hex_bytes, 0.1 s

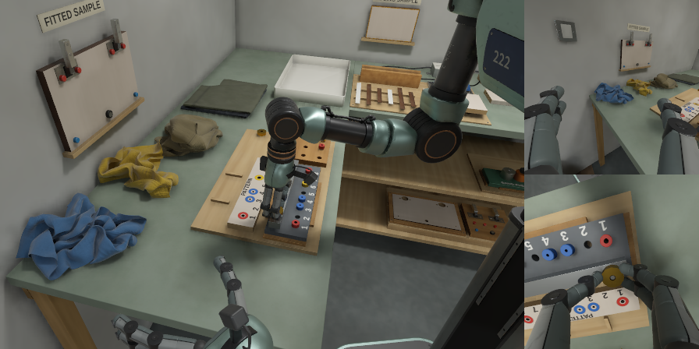R 52 564 619, 0 100 0, -42 0 -91, 23, tips 0 -20 145, 12 19 146, -12 21 146. L -98 406 275, -71 7 70, 70 5 71, 126, tips 0 75 145, 12 -74 147, -12 -74 147. Base. Camera 635, 2 60 80, 100 -3 0

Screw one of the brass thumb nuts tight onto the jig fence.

804801801801802A8BF09800800800800800800800800800800800800800800800000800800800800800800800800800800800800
